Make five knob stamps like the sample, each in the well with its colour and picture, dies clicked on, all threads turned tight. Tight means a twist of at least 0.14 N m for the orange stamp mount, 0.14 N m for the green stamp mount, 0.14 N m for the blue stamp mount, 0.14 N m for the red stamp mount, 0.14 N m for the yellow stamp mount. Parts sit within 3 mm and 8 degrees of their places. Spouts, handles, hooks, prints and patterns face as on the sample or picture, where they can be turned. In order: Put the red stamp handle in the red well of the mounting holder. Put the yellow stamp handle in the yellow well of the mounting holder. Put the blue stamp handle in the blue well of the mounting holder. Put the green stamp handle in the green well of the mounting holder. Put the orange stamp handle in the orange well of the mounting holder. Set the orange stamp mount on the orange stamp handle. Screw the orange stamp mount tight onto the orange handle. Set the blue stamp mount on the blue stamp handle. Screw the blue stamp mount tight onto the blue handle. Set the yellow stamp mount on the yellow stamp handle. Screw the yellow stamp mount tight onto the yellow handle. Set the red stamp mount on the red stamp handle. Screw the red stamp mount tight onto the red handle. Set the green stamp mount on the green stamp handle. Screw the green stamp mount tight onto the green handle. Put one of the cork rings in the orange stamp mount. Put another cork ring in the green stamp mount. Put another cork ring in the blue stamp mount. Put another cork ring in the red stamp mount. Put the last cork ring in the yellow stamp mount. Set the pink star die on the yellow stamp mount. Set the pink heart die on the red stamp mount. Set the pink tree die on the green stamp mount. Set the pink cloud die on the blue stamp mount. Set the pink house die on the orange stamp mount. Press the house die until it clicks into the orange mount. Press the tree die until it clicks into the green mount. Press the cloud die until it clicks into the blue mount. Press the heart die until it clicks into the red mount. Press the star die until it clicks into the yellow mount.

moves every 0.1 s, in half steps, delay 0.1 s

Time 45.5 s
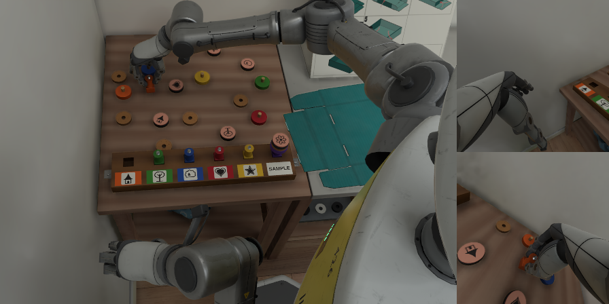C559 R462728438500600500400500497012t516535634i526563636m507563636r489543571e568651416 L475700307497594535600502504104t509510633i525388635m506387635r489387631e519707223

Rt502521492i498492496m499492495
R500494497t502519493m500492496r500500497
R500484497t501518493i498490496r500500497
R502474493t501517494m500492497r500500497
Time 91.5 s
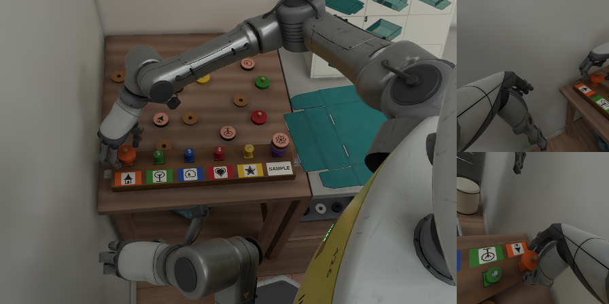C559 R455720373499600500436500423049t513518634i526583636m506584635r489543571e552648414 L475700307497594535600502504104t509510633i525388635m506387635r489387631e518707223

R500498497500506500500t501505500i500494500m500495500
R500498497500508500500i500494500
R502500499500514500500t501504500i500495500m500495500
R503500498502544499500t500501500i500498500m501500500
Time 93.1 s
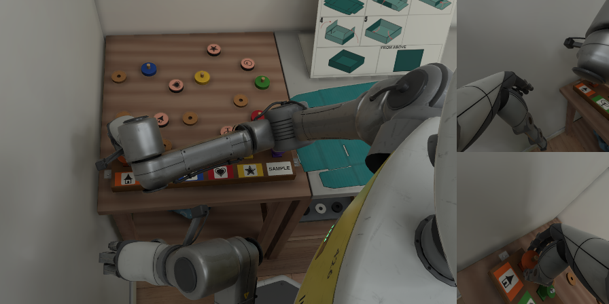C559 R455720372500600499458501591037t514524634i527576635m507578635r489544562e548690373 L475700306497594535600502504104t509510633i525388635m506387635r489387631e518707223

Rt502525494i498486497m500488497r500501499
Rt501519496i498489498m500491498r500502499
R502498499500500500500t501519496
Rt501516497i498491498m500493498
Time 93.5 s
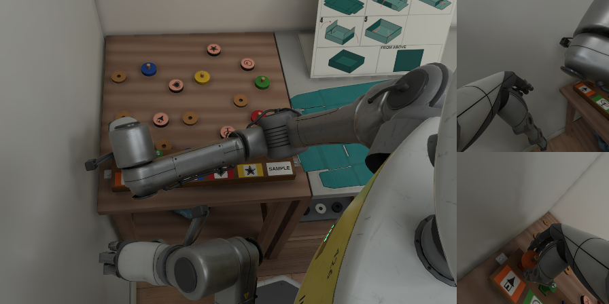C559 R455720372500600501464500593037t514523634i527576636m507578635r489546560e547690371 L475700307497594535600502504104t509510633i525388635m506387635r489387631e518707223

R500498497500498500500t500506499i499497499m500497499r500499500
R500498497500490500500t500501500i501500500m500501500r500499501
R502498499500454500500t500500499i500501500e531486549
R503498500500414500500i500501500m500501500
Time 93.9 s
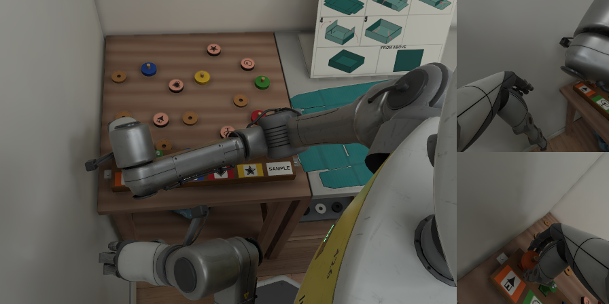C559 R455720372500600500459500591040t514522634i527577636m507579635r489546561e549689375 L475700306497594535600502504104t509510633i525388635m506387635r489387631e518707223

R506498501500390500500t500499500e571452609
R506498501498384501500t500498500i500503500m500502500
R506498501498384501500t499495500i500506500m500505500r500499502
R503498500497384500500t499497500i499505500r500499505
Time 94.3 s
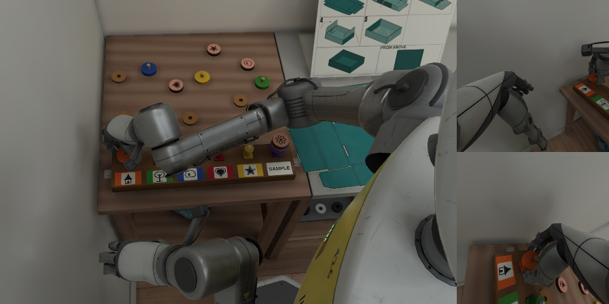C559 R455720372501600501412500547043t514521634i527579636m507580635r489546561e559681391 L475700307497594535600502504104t509510633i525388635m506387635r489387631e518707223

R502496499497382500500i499502500m500502500r500499506
R500494500496388501500m500499500r500499506
R501494502497426502500t500501500r500499505e474408554
hold
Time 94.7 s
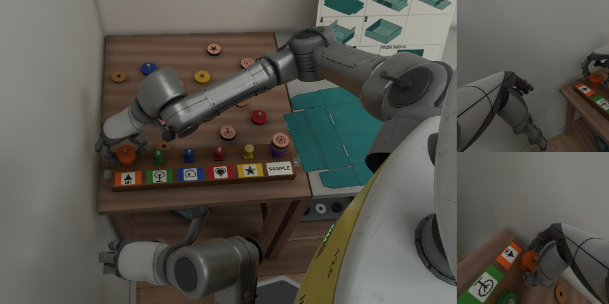C559 R455720372501600502406501467050t513517634i526583636m507584635r489544567e561661410 L475700307497594535600502504104t509510633i525388635m506387635r489387631e518707223

R503496500497494500500
Rr500500501
hold
Rt500501500i500498500m500499500
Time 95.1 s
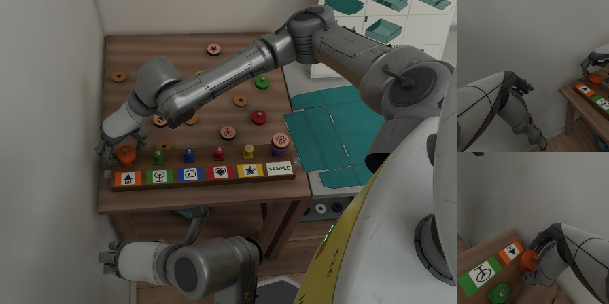C559 R456720373500600500411500455049t513518634i526583636m507583635r489544571e559655413 L475700307497594535600502504104t509510633i525388635m506387635r489387631e518707223

R500498497500504500500t501504500i500494500m500495500
R502498496500506500500
R502498496500506500500t501504500i500494500m500495500
R500498497500512500500t500499500i500499500m500499500
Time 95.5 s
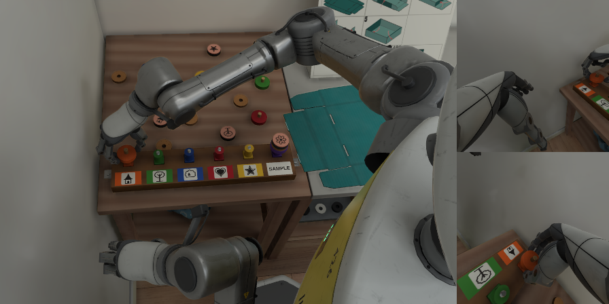C559 R455720373500600500409500458041t514521634i526578636m507578635r489544571e560656413 L475700307497594535600502504104t509510633i525388635m506387635r489387631e518707223

R500500497502542499500t500509499i499495499m500496499r500500499
R502500496502578499500t501520496i499490497m500492497r500500497
R501498494501602502500t502529492i498486496m500487495
R499498496501608502500t502527493r500500497
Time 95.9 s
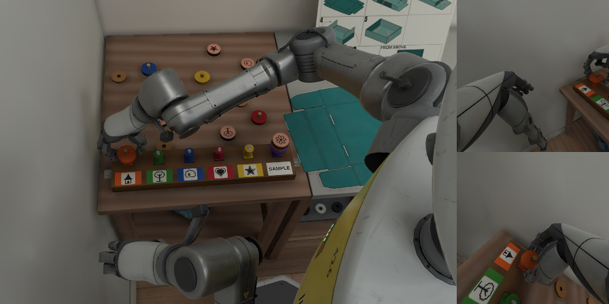C559 R455720373501600500400501493038t514523634i526577635m507577635r489544569e562664408 L475700307497594535600502504104t509510633i525388635m506387635r489387631e518707223

R499498496501608502500t502527492i498484496m499487496r500500497
R499498496503608500500t502527492r500500497
R499498496503608500500t502527492r500500497
R499498496504604499500t502527492r500501497e428542399
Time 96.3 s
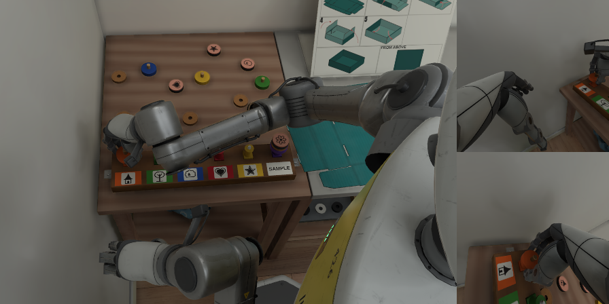C559 R455720372500600499430501571037t514524634i526577635m506576635r489544565e556686384 L475700307497594535600502504104t509510633i525388635m506387635r489387631e518707223

R500498497504580499500t502527492r500501497
R500498497504550499500t502527492r500501497
R500498497502524499500t502527492
Rt502527492r500501498
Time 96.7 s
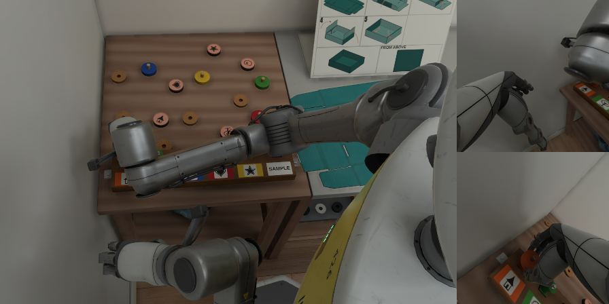C559 R455720372500600500464500593037t514524634i526577635m506576635r489545561e547690372 L475700306497594535600502504104t509510633i525388635m506387635r489387631e518707223

Rt501520495i498488497m500490497
Rt500518496i498488498m500491498r499501499
Rt500515497i499491498m500493498r500501500
R502498499500496500500t500506499i500496499m500497499r500500501
R502498499500490500500t500501500i500500499m500500499r501499500
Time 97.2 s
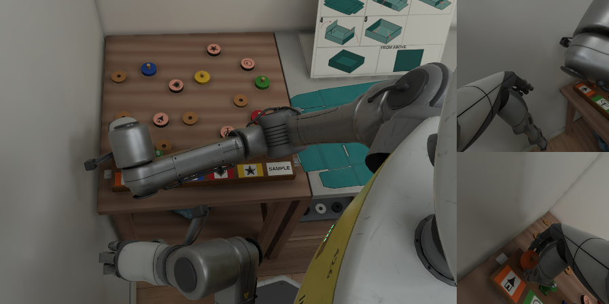C559 R455720372500600500465500594038t514523634i526577635m506577635r489546560e547690372 L475700307497594535600502504104t509510633i525388635m506387635r489387631e518707223

R502498499500454500500t500500499i500501500m500501500r500499500
R503498500500414500500i500501500m500501500e558470587
R506498501500390500500t500500499i500501500m500501500
R506498501498384501500t500498500i500502500m500503500e564434613
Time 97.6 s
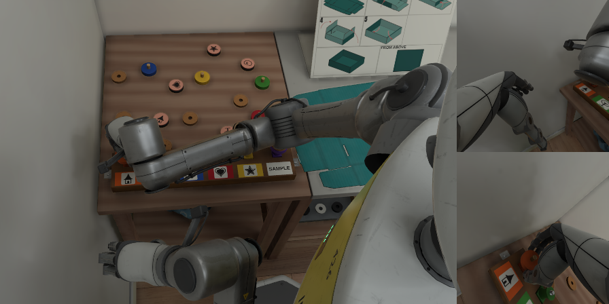C559 R455720372501600501438500578041t514521633i526579635m506578635r489546560e553687381 L475700306497594535600502504104t509510633i525388635m506387635r489387631e518707223

R504498499498384501500t499496501i500504500m500505500r500499503
R503496500497384500500r500499506
R502496499497384500500t500498500m500502500r500498507
R500494500496388501500r500499506
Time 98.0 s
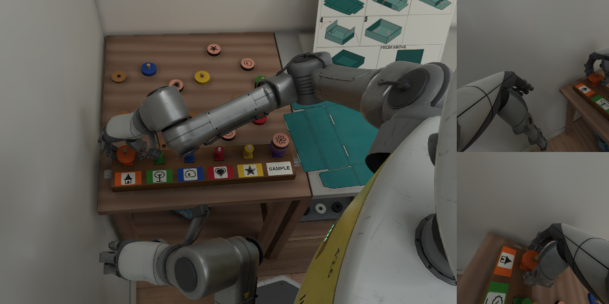C559 R455720372501600502400501507049t513518634i526582635m506583635r489544563e562672402 L475700307497594535600502504104t509510633i525388635m506387635r489387631e518707223

R501494502496426501500t500501500i499500500r500499505
R500492503497470502500r500500503
Rr500500502
R502496499
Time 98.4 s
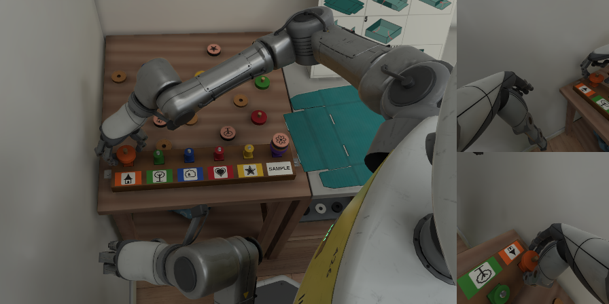C559 R455720373500600501411500455049t513518634i525583635m506583635r489543571e559655413 L475700307497594535600502504104t509510633i525388635m506387635r489387631e518707223

Rt500501500i500499500
R500498497500502500500t501504500i500496500m500496500
R500498497500506500500i500496500
R500498497500508500500t501504500i500496500m500496500
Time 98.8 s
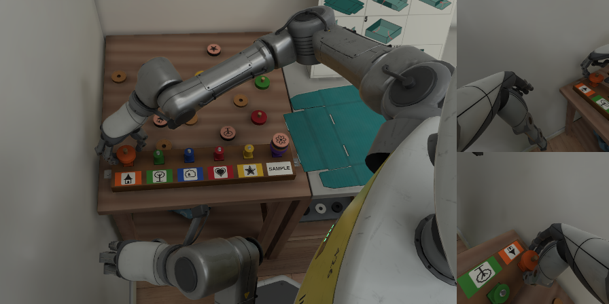C559 R455720373500600501410500456046t513519634i525582635m506582635r489543571e559655413 L475700307497594535600502504104t509510633i525388635m506387635r489387631e518707223

R502498499500512500500t501504500i500496500m500496500
R502498496500542500500t500499500i500496500m500496500
R502500496500578500500t500504500i500499500m500499500
R501500494500600500500t501515497i499494499m500495498r500501498
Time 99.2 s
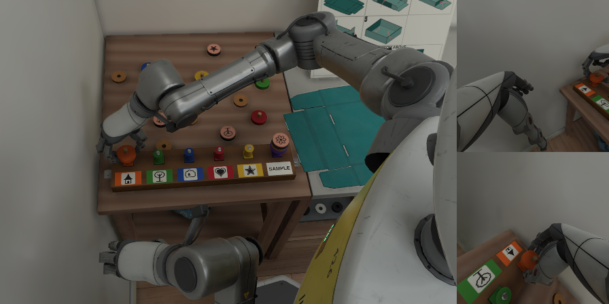C559 R455720373500600500405500469041t514521634i526578635m506578635r489543571e561660411 L475700307497594535600502504104t509510633i525388635m506387635r489387631e518707223

R500498497503608500500t502527494i499490498m500490497r500500497
R499498496503608500500t502528492i499487497m500487496r500500497e468584408
R498498497503608500500t502528492i499485496m500484495r500500497
R498498497503608500500t502527492r500500497
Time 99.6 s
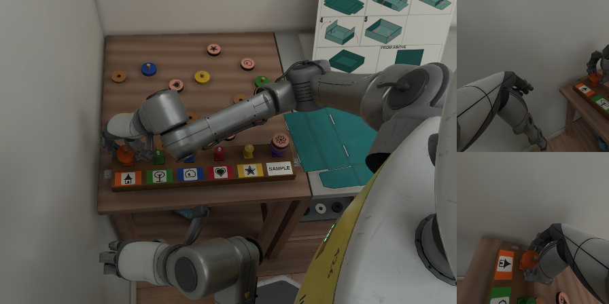C559 R455720372500600499408501540037t514525634i526577635m507579635r489544568e561679394 L475700307497594535600502504104t509510633i525388635m506387635r489387631e518707223

R500498497503604500500t502527492r500500497e429544401
R500498497503580500500t502528492r500501497
R500498497503550498500t502528492r500501497
R500498497502524499500t503528492r500501497
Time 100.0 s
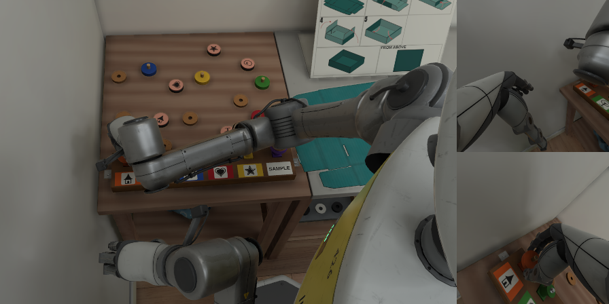C559 R455720372499600499455500589037t514524634i527576635m507578635r489544565e550689376 L475700306497594535600502504104t509510633i525388635m506387635r489387631e518707223

Rt502526493i498488498m499486496r500501497
Rt502520495i498491498m499489497
Rt502520495r500501498
Rt501516496i498492498m500491497r500501499
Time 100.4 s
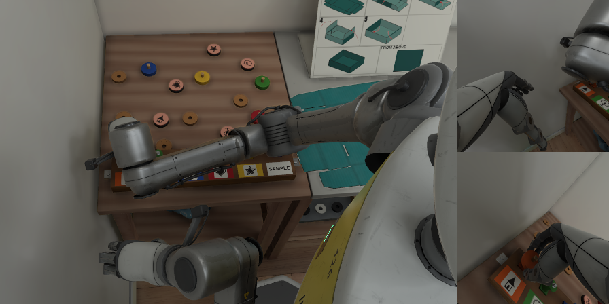C559 R455720372500600500465500594037t514524634i526577635m507579635r489546561e547689373 L475700307497594535600502504104t509510633i525388635m506387635r489387631e518707223

R502498499502498499500t500506499i500497499m500496499r500500501
R502498499500490500500t500499500i501500500m501500500
R502498499500454500500i501500500m500501500r500499501
R503498500500414500500i500501500m500501500e558470587
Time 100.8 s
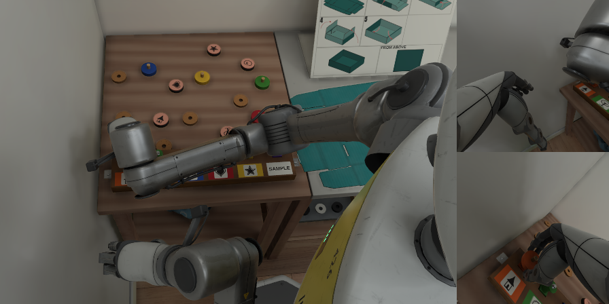C559 R455720372500600500459500591040t514522634i527577635m507579635r489546561e547689373 L475700306497594535600502504104t509510633i525388635m506387635r489387631e518707223

R504496502500390500500t500500499i500501500m500501500
R506496501498384501500t500498500i500503500m500502500
R504496499498384501500t499495500i499506500m500505500r500499502e550418606
R502496499497384500500i499505500m500504500r500499506
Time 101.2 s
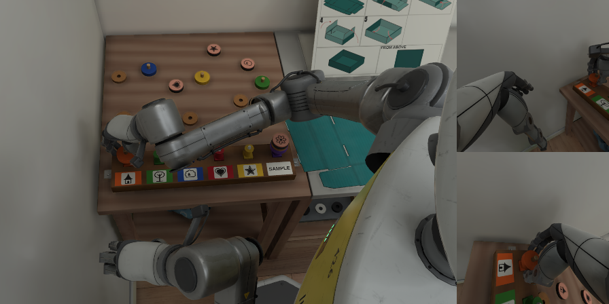C559 R455720372501600501407500538044t514521634i527580635m507582635r489545561e559681392 L475700307497594535600502504104t509510633i525388635m506387635r489387631e518707223

R502496499497382500500t500498500i499502500m500502500r500499506
R503496500496388501500m500499500r500499506
R501494502497426502500r500499504
R500492503497470502500r500500503
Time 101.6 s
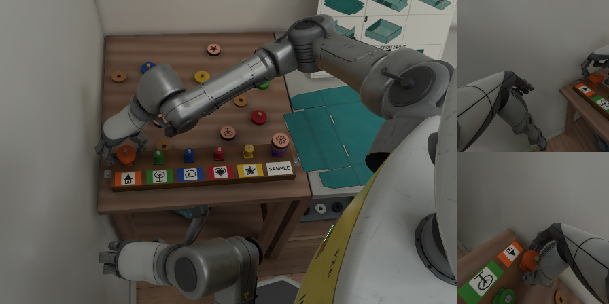C559 R456720373500600502408501460050t513518634i526583635m507584635r489543569e560659411 L475700307497594535600502504104t509510633i525388635m506387635r489387631e518707223

R502496499
Rr500500501
Rt500501500i500499500m500498500
R499498498500502500500t501505500i500495500m500495500
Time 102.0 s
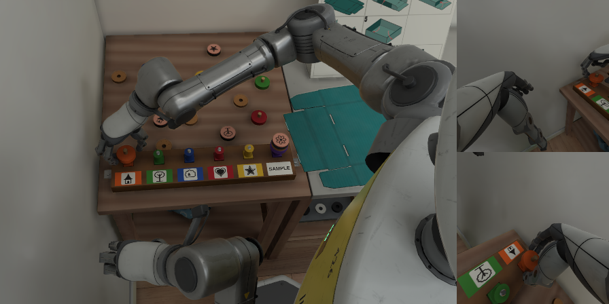C559 R456720373500600501411500455049t513518634i526583635m507583635r489543571e559654413 L475700307497594535600502504104t509510633i525388635m506387635r489387631e519707223

R500498497500506500500m500495500
R500498497500508500500t501504500i500495500m500495500
R502498496500512500500t500499500i500499500m500499500
R500498497500542500500t500509498i499496499m500496498r500500499
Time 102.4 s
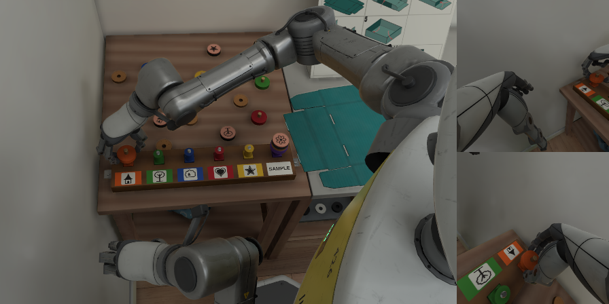C559 R455720373500600500409500459041t514521634i526579635m507579636r489543571e560655413 L475700307497594535600502504104t509510633i525388635m506387635r489387631e518707223

R502500496500578500500t502521496i499491498m499491497r500500497
R502498496500600500500t502529492i499487497m499487496
R500498497503608500500t502526493r500500497
R499498496503608500500t502526493i498485497m500485496r500500497
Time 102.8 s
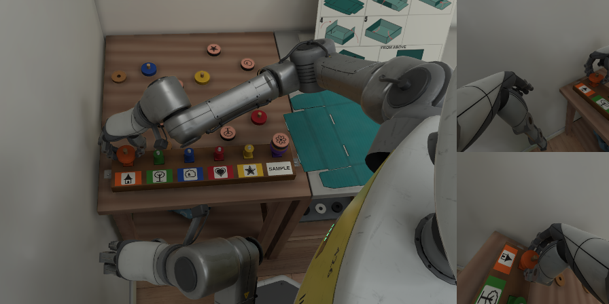C559 R455720373500600499401500512037t514525633i526578635m506578635r489543568e563669404 L475700307497594535600502504104t509510633i525388635m506387635r489387631e518707223

R499498496503608500500t502526493r500500497e450572404
R499498496503608500500t502526493r500500497
R499498496503604500500t502527492r500501497
R499498496502580499500t502527492r500501497
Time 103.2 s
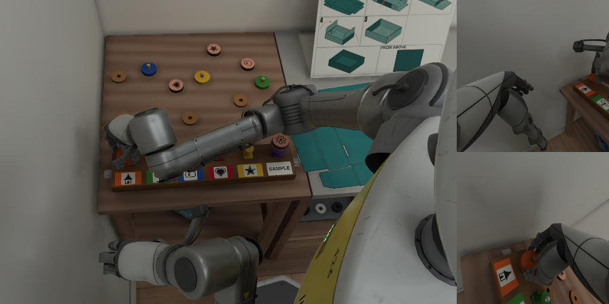C559 R455720373499600499437500577037t514524634i526577635m507577635r489543565e555685385 L475700307497594535600502504104t509510633i525388635m506387635r489387631e518707223

R500498497503550498500t502527492r500501497e456510454
R500498497503524498500t502527492r500501498
Rt502527492
Rt502527492r500502499
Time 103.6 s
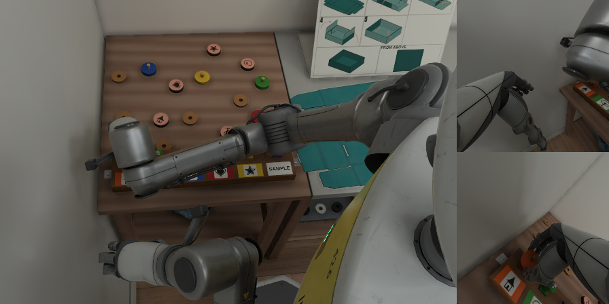C559 R455720372500600500465500594037t514524634i526577635m507577635r489545561e547689373 L475700307497594535600502504104t509510633i525388635m506387635r489387631e518707223

R503498498500500500500t502527492
Rt501522494i498488497m500489496
R502498499500498500500t500508498i499495499m500496499r500499500
R502498499500490500500t500499500i500501500m500500501r500499501
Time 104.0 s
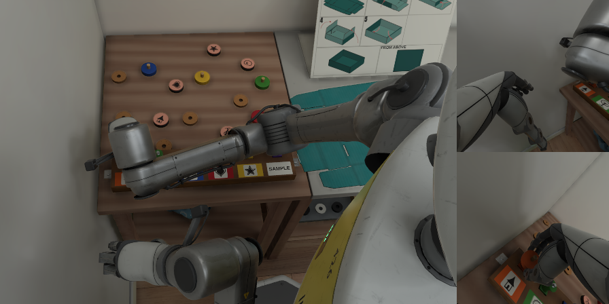C559 R455720372500600501464500593038t514524634i526578635m507578635r489546560e547689373 L475700307497594535600502504104t509510633i525388635m506387635r489387631e518707223

R502498499500454500500m500501500
R502498499500414500500i500501500e557468585
R504498499500390500500t500500499i500501500m500501499
R504496502497384500500t500498500i500503500m500502500
